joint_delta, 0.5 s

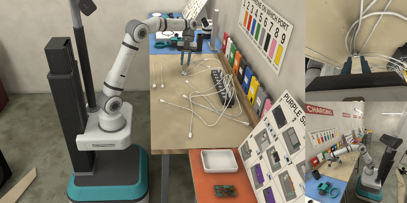R joints -36 24 80 -25 106 -40, 487 192 48, -15 -62 -77, 97 -25 1, 26. Torso joints 208. Base. Camera 280 -1175 772, 1 81 -59, 100 -2 -1

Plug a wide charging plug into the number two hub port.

R539458480711300518500 B500500500
